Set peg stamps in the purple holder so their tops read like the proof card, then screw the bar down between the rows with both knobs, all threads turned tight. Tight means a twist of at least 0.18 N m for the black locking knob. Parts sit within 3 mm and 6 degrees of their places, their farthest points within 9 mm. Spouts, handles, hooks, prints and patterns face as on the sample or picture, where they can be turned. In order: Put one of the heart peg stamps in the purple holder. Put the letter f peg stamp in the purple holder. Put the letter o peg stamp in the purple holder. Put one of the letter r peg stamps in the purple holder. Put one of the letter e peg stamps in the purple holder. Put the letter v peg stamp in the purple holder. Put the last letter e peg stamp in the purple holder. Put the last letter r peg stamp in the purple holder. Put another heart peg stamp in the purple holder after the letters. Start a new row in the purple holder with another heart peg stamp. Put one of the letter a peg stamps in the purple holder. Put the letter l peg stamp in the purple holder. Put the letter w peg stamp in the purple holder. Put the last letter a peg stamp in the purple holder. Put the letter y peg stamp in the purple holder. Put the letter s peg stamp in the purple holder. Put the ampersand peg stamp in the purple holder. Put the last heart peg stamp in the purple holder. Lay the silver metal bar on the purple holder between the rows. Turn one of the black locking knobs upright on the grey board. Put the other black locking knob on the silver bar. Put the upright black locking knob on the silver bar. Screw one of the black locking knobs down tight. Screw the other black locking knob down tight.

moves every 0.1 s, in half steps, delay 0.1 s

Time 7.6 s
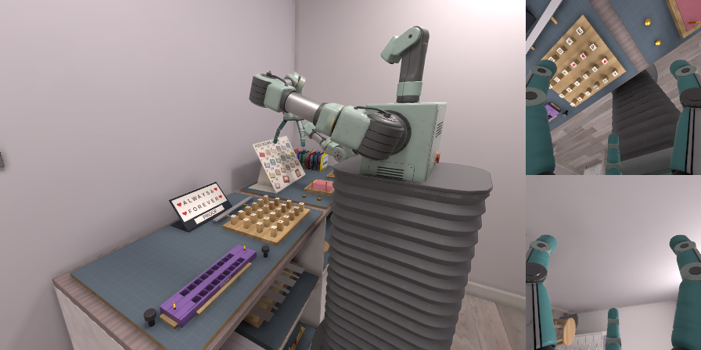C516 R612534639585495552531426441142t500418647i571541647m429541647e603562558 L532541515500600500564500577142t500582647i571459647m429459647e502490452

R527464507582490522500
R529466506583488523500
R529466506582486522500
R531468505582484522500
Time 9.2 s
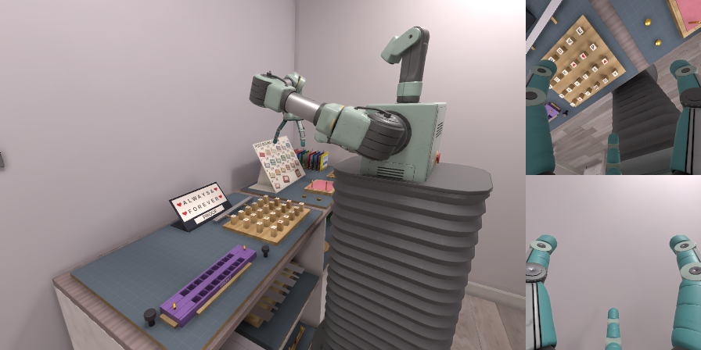C516 R629518645572445543569566470142t500418647i571541647m429541647e636558569 L532541515500600500564500577142t500582647i571459647m429459647e501490451

R536488502568444514500
R538490501566442515500
R538490501565440513500e551478505
R540490502563438512500e551476505
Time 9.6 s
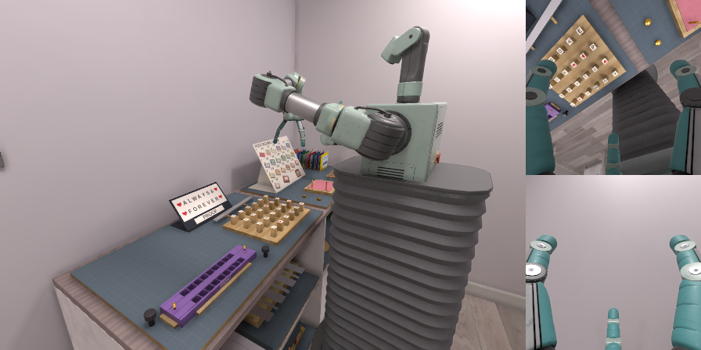C516 R635516646564435541566574515142t500418647i571541647m429541647e645556570 L532541515500600500564500577142t500582647i571459647m429459647e501490451

R542492501560436511500e553474504
R545492502557434511500e555476498
R546492499553432508500e553478499
R542486496552430502500e555476496
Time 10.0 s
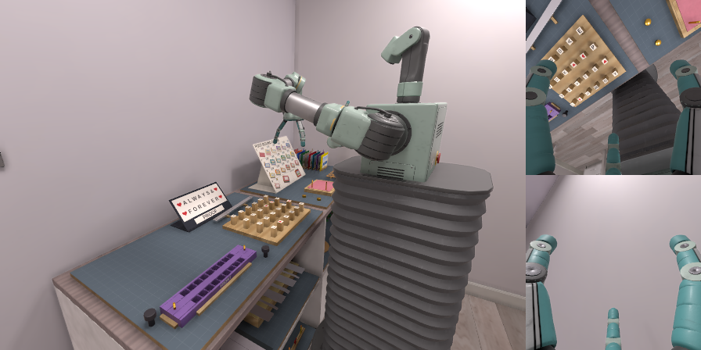C516 R641515646554426539550566556142t500418647i571541647m429541647e654552570 L532541515500600500564500577142t500582647i571459647m429459647e501491451

R530472487551428484500
R496448472550432448500
R449438456546448408500
R402450443541472379500e566468490
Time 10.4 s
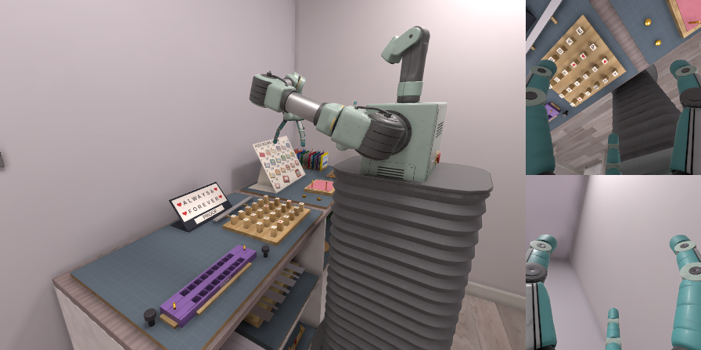C516 R643510645531411533530542585142t500418647i571541647m429541647e664548569 L532541515500600500564500577142t500582647i571459647m429459647e501490451

R374484439538496367500e554474489
R366526444538512362500e549480485
R372566452540522361500e546478487
R389604465542526362500
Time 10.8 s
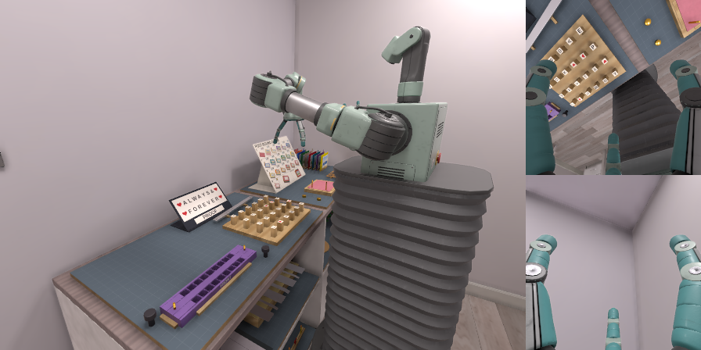C516 R624508636467407515540501592142t500418647i571541647m429541647e674543567 L532541515500600500564500577142t500582647i571459647m429459647e501491451

R415636478545528363500
R447662492546530364500
R481678507548532368500
R515682517551530373500
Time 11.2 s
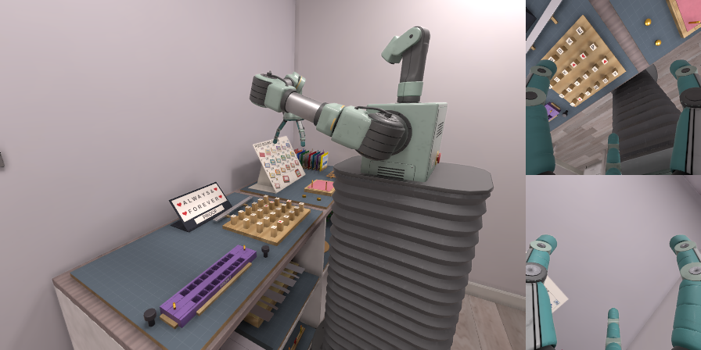C516 R609529633415448508536453580142t500418647i571541647m429541647e681538565 L532541515500600500564500577142t500582647i571459647m429459647e501490451

R541670522553524381500e529478486
R552646521556516393500
R545614513558502408500
R526580501559488426500
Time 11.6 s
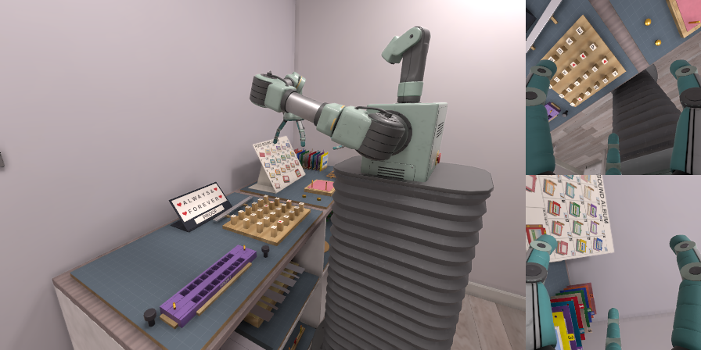C516 R613556637401503513505420560142t500418647i571541647m429541647e687533563 L532541515500600500564500577142t500582647i571459647m429459647e501491451

R501548486557474443500
R478522474556462458500
R464504466554454466500
R456492463551450473500
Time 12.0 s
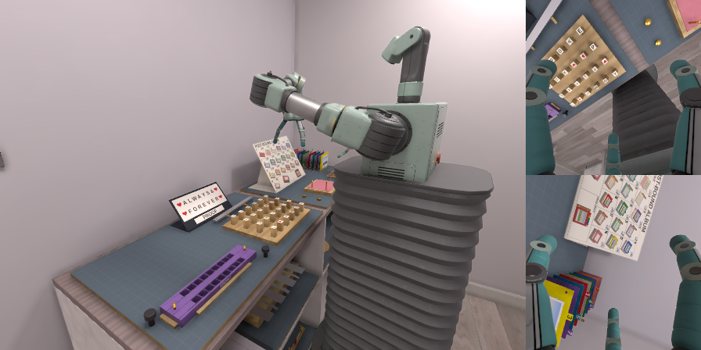C516 R614565636405530506474409532142t500418647i571541647m429541647e686532564 L532541515500600500564500577142t500582647i571459647m429459647e501491451

R457486465549450474500
R460482468546452476500
R466478473545454474500
R472476479543456475500
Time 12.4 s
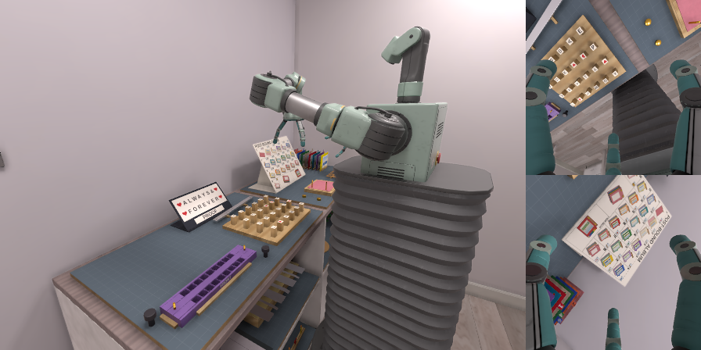C516 R608564631410543492457410499142t500418647i571541647m429541647e680532567 L532541515500600500564500577142t500582647i571459647m429459647e501491451

R478472485542460473500
R481468490540462474500
R485464495538466473500
R489460497536468474500
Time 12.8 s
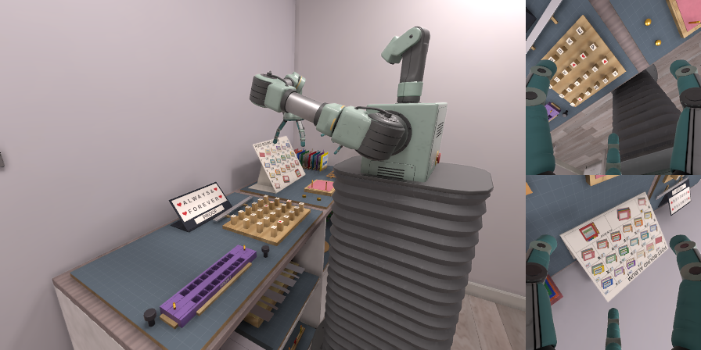C516 R604561629419557484449419471142t500418647i571541647m429541647e673530570 L532541515500600500564500577142t500582647i571459647m429459647e501491451

R494458501534470475500e448472519 Le503500505
R497454502532474475500e449472516
R500452504532476475500e452470517
R503450505529478474500e453464511
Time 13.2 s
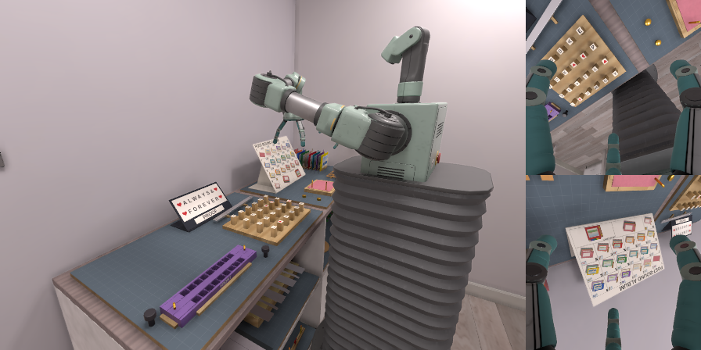C516 R603556630430570484445433449142t500418647i571541647m429541647e667525572 L532541515500600500564500577142t500582647i571459647m429459647e501490451

R507450508528480472500e454460508
R511454507529482470500
R516466507526484464500
R522482506521488465500
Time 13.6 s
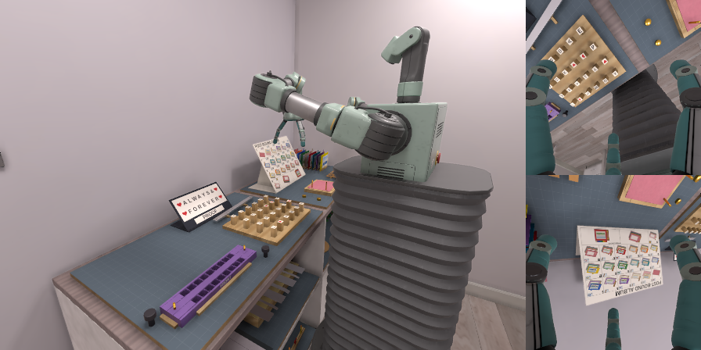C516 R605549632443581488443450435142t500418647i571541647m429541647e662520574 L532541515500600500564500577142t500582647i571459647m429459647e501490451

R525496504517490465500
R527508503511494468500
R529514502510494469500e480476505
R529514502506496471500e483476498
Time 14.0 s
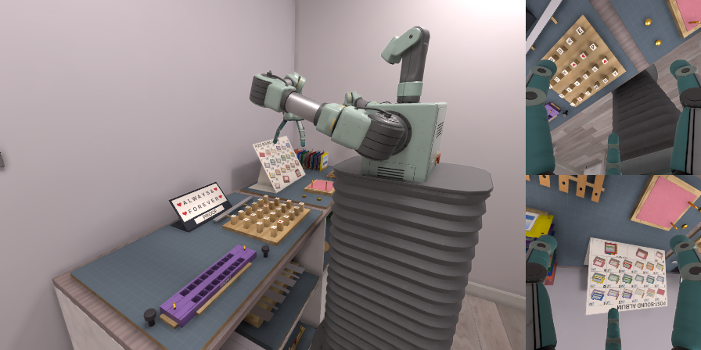C516 R609549633459591493439467428142t500418647i571541647m429541647e659515574 L532541515500600500564500577142t500582647i571459647m429459647e501490451

R531514501507496473500e487476501
R531512501507496475500
R531510501507496475500
R531508501505498476500
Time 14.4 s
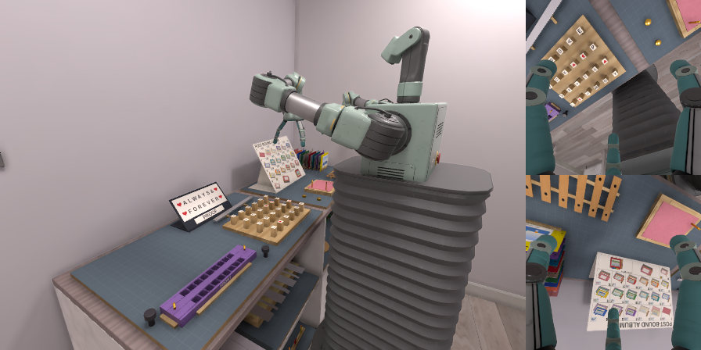C516 R614552634472596495437478426142t500418647i571541647m429541647e658512574 L532541515500600500564500577142t500582647i571459647m429459647e501490451

R528506500504498479500
R528506500504498479500e485486502
R528504500503498482500e487486501
R527502498503498482500e488486500
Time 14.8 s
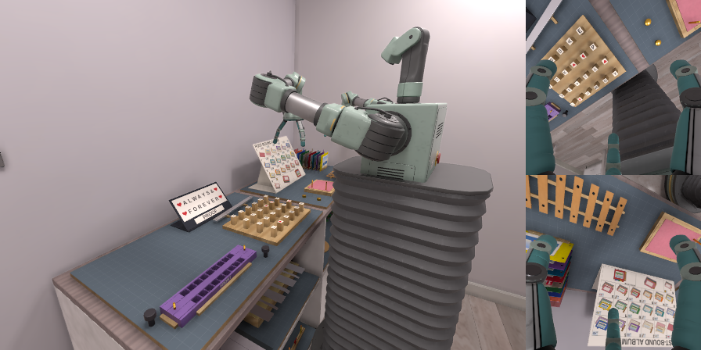C516 R618554635483599497436487425142t500418647i571541647m429541647e658510574 L532541515500600500564500577142t500582647i571459647m429459647e501490451

R525502499504498484500e492488498
R524502498503498485500
R522502499504498486500
R521500500503500489500
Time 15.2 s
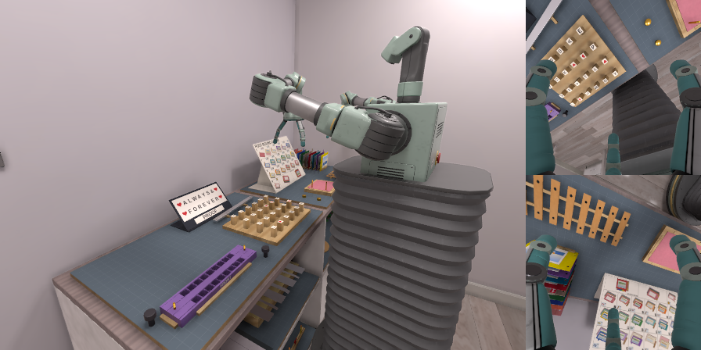C516 R622554635492600498436493424142t500418647i571541647m429541647e658508573 L532541515500600500564500577142t500582647i571459647m429459647e501490451

R518498499503500489500
R517498497502500492500
R514498496502500492500
R511498496
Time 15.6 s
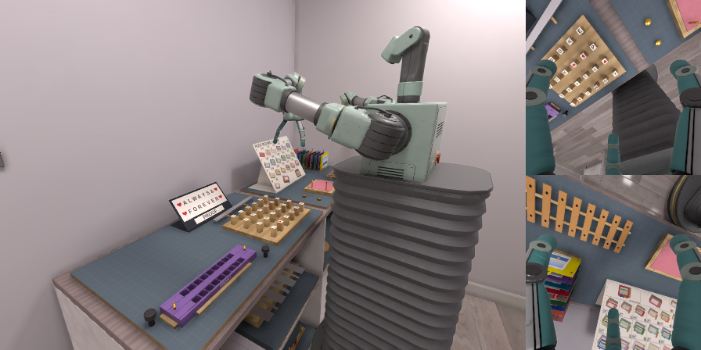C516 R625555636497600499436498424142t500418647i571541647m429541647e658508573 L532541515500600500564500577142t500582647i571459647m429459647e501490451

R510498497501500495500
hold
hold
hold
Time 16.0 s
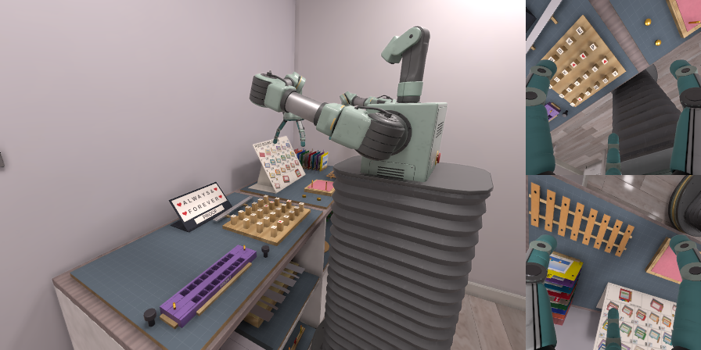C516 R626555636500600500436500423142t500418647i571541647m429541647e658507573 L532541515500600500564500577142t500582647i571459647m429459647e501490451

hold
hold
R501494495
R502492492
R501492490
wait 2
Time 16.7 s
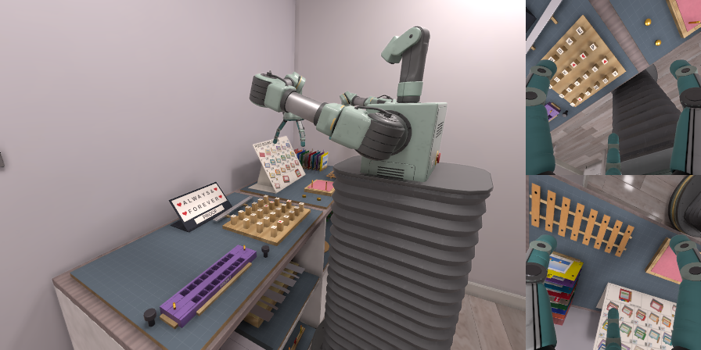C516 R627555636500600500436500423142t500418647i571541647m429541647e659507573 L532541515500600500564500577142t500582647i571459647m429459647e501490451

R501496495
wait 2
L497506495500506500500t500492500i493504500m507504500
L493516492500514500500t500488500i489506500m511506500
L490524490500520500500t500489500i490506500m510506500
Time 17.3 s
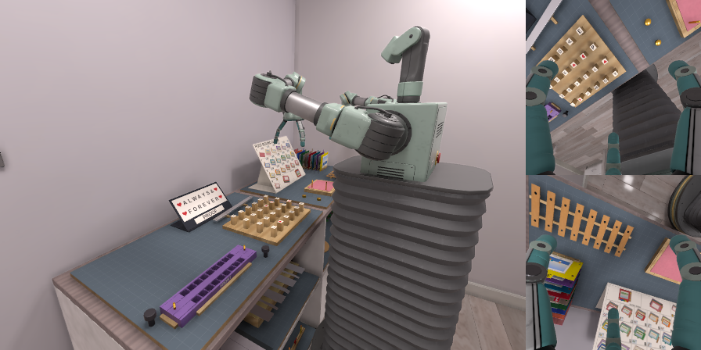C516 R627555635500600500436500423142t500418647i571541647m429541647e659507573 L532541515500600500565500576139t500578647i567461647m433461647e501490451

L487528489500522500500t500491500i491505500m509505500
L484536488500528500500t500494500i490506500m510506500
L480544489500534500500t500495500i490506500m510506500
L476552486500540500500t500495500i491505500m509505500
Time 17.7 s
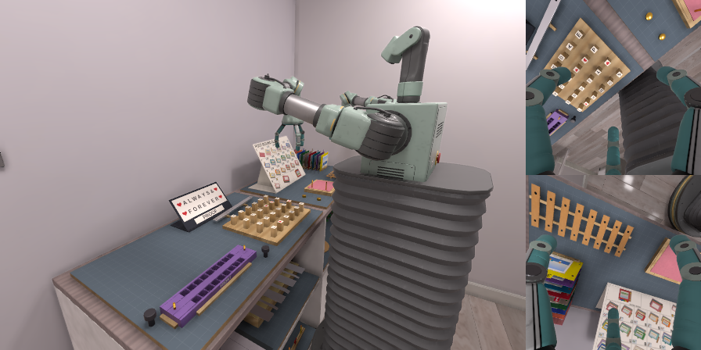C516 R627555635500600500436500423142t500418647i571541647m429541647e659507573 L530546514500600500574500568112t500566647i555468647m445468647e500493450

L475558485500544500500t500493500i490506500m510506500
L472560484500546500500t500492500i490506500m510506500
L472562484502546499500t500492500i490506500m510506500
L472562484502548499500t500492500i490506500m510506500
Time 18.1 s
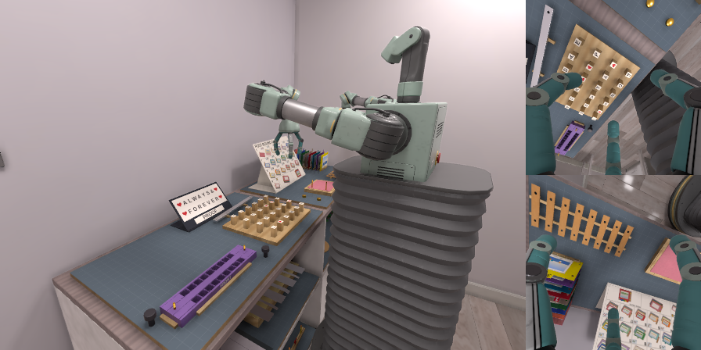C516 R627555635500600500436500423142t500418647i571541647m429541647e659507573 L526555512500600499587500549089t500558647i543475647m457475647e497497448

L472562484502548499500t500492500i490506500m510506500
L472562484500548500500t500491500i489506500m511506500
L472562484500548500500t500490500i489506500m511506500
L472562484500548500500t500488500i489506500m511506500
